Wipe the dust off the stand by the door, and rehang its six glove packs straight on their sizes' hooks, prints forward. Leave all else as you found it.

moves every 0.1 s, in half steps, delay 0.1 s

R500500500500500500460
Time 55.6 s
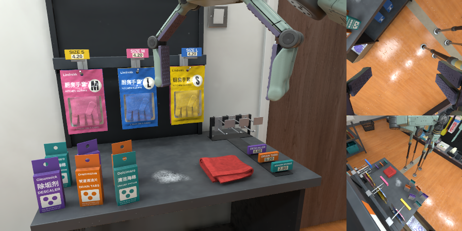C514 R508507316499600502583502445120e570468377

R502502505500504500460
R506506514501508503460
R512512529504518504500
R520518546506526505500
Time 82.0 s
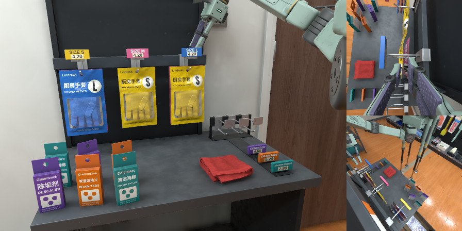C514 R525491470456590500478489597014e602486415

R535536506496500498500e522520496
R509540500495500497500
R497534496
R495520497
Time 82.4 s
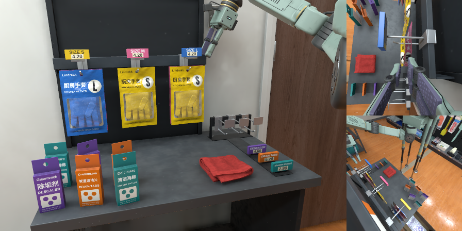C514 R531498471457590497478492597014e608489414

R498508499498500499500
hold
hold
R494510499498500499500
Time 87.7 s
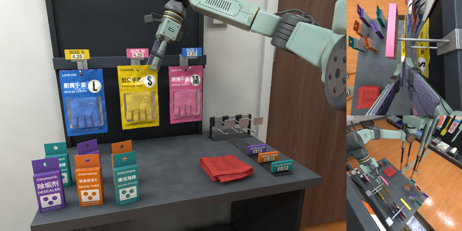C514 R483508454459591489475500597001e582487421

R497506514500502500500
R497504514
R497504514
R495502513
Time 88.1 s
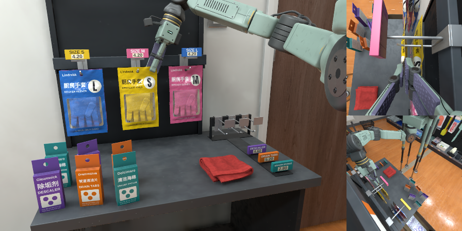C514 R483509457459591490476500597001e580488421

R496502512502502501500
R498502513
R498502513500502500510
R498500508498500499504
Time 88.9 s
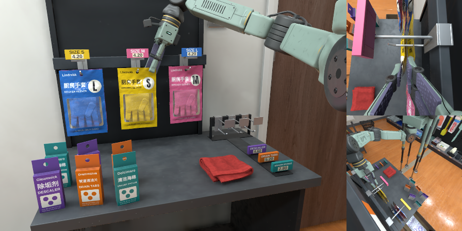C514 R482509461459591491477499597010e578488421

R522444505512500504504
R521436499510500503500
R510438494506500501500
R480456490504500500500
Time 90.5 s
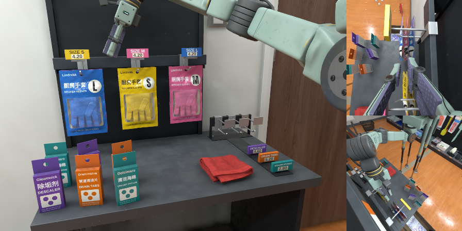C514 R450495450458590495477495597014e549477416

R482512491496500498500
R480514490494500499500
R481516488494500499500
R487512491
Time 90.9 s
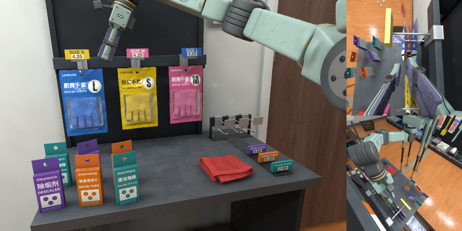C514 R446498448459591492477498597014e545478416

hold
hold
hold
R495512502
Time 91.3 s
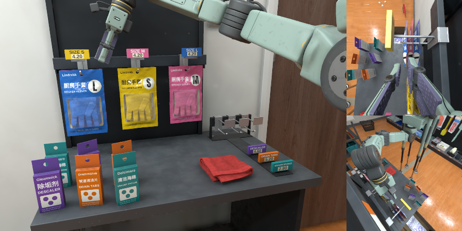C514 R444500447459591491477500597014e544479415

R489524504
R483534503
R483536498
R484536496
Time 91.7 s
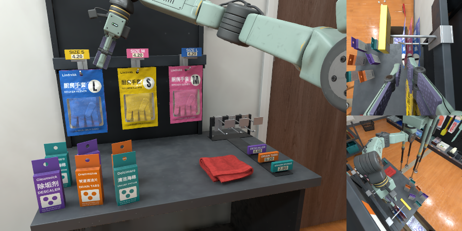C514 R441505447459591491477500597014e542481416

R487530495
R492516498
hold
hold
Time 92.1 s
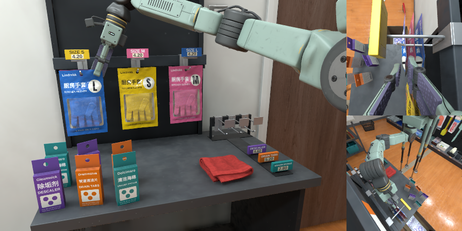C514 R439510447459591491477500597014e541485416

R500500500500500500486
R500500500
hold
hold
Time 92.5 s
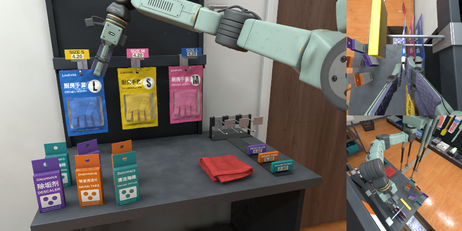C514 R439510447459591491477500597005e541485416

R501498498
R502494492
R505488482e513488502
R506488474
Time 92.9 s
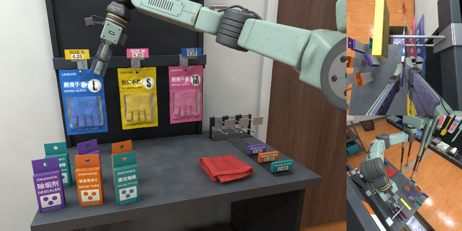C514 R439509445459591491477500597001e542484416

R509490464
R516494441
R525496423e550496512
R542498429e563496512
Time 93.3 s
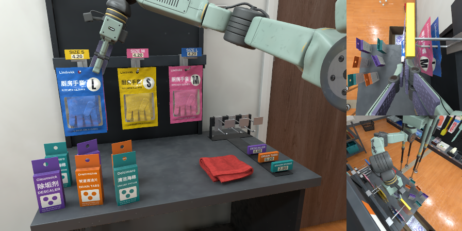C514 R442508435459591491477499597001e548483418

R562500453e572500512
R584500489e583508513
R600498515e594512509
R610498526e598514505
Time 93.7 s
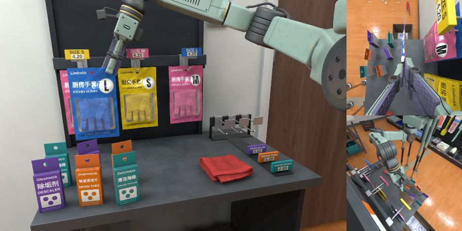C514 R456508428459591491477499597001e563483420

R612500527e599516499
R609500528498500499500e593514493
R601500531
R571500542
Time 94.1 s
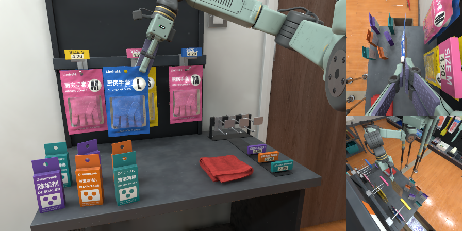C514 R480507433458590491478500597001e584486420

R540500554
R506500564
R486502564500498500500
R482502554500496500500
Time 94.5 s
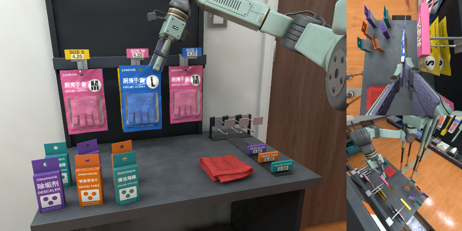C514 R486507445459591490477501597001e589488420

R487502538502496501500e473494504
R495498520
R499498506
hold
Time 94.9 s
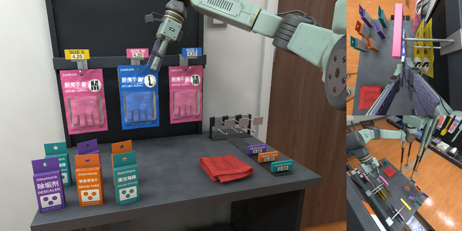C514 R484507452459590489475500597001e583488421

hold
R498500508
R497500514
R495502513500502500500
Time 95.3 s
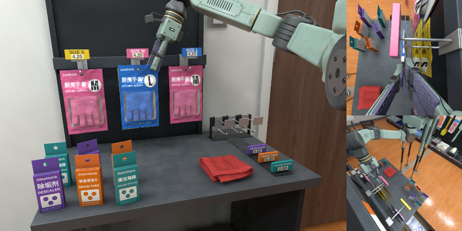C514 R484508453459590489475500597001e582488421

R497504510
R497506510
R497506510
R497506510500502500500
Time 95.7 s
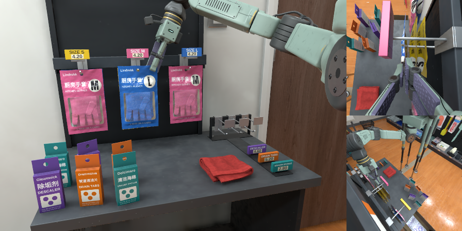C514 R483509455459591490476500597001e581488421

R498506508
R499504506500502500500
R501504503500502500510
R500502500500502500504
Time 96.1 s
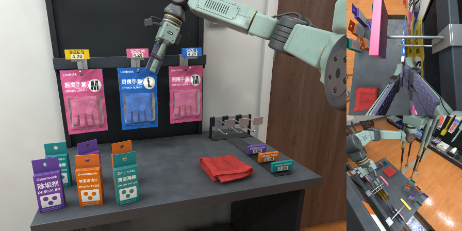C514 R483510457459591490477500597001e581489421

R500498500
R505486503504500500500
R513470505506500501500
R525454508510500503500
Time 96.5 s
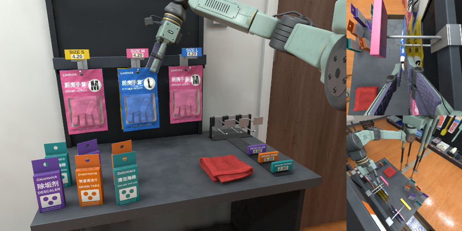C514 R483508457459591492478498597010e581488421

R538444514510500503504e529468488
R555438523510500503500
R571440532508500502500
R587458532
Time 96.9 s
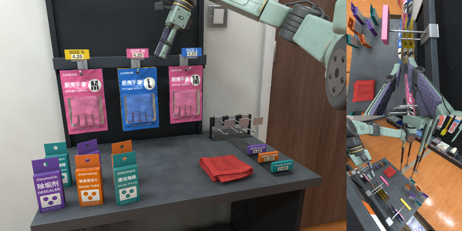C514 R493496461457590499478491597014e587482419

R598476532e553496484
R603490527e557504484
R604498525e558506482
R598502523e554508482
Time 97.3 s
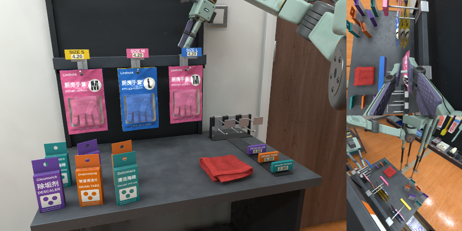C514 R515491467456590500478490597014e598481416

R588506522501500498500e547510481
R559520521504500500500
R530534520508500502500
R505540516510500503500
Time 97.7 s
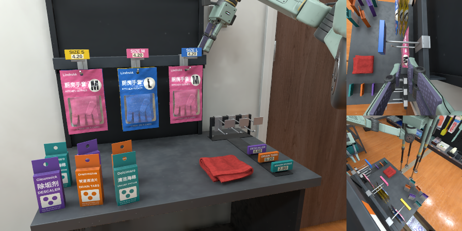C514 R530494472456590502478487597014e608484412

R494536513508500502500
R493520505
R497506501503500499500
hold
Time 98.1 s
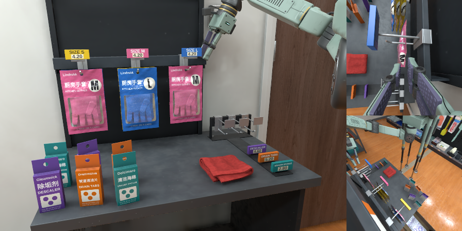C514 R530500474455589506478483596014e611489412

hold
R495512502
R487524503
R483534503502500501500
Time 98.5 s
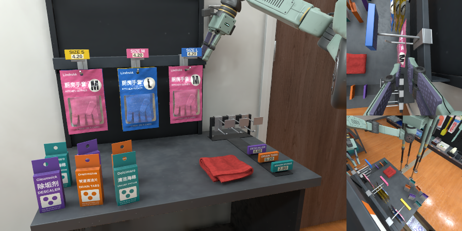C514 R529502474455589507478482596014e611491413

R481536502
R484532501e502514501
R486528502e499508502
R493516501
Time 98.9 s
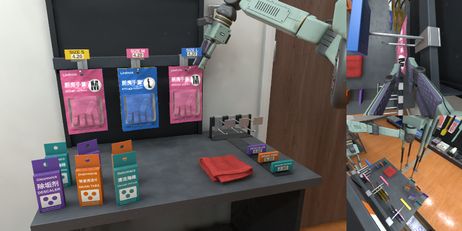C514 R526509475455589507478481596014e611494413

hold
R500500500
R500500500502500501486
hold
